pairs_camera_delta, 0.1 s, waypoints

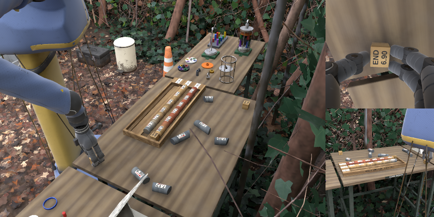R -310 221 1237, 9 76 64, 69 42 -59, 30, tips 0 -27 177, 15 26 178, -15 26 178. Base. Camera 953, -4 -79 -61

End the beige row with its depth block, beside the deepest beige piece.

position x=+0 y=+0 z=+0 rotation rx=-0.1 ry=-0.6 rz=-0.4 grip=-17 thumb thumb_x=+0 thumb_y=+9 thumb_z=-4 index index_x=+0 index_y=-8 index_z=-3 middle middle_x=+0 middle_y=-7 middle_z=-3 | base forward=+0 left=+0 turn_left=+0.0
